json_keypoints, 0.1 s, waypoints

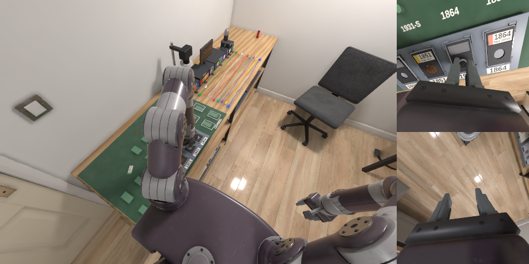R 335 -327 880, 1 0 -100, 46 89 1, 57. L 349 312 855, 0 1 -100, 91 -42 0, 18. Base. Head 31 56. Camera 3 37 1654, 47 29 -83, 52 -85 0
{"right": {"points": [334.8, -327.2, 1000.1, 317.8, -360.9, 879.9, 353.1, -292.6, 880.4]}, "left": {"points": [349.2, 311.5, 974.6, 366.6, 304.4, 854.5, 332.0, 320.4, 854.6]}, "base": [0.0, 0.0, 0.000], "head": [0.550, 0.979]}

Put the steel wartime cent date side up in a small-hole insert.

{"right": {"points": [334.1, -326.0, 1000.9, 317.1, -359.9, 880.7, 352.5, -291.5, 881.1]}, "left": {"points": [349.1, 309.5, 969.8, 365.5, 301.8, 849.9, 333.4, 317.5, 849.8]}, "base": [0.1, 0.0, 0.000]}
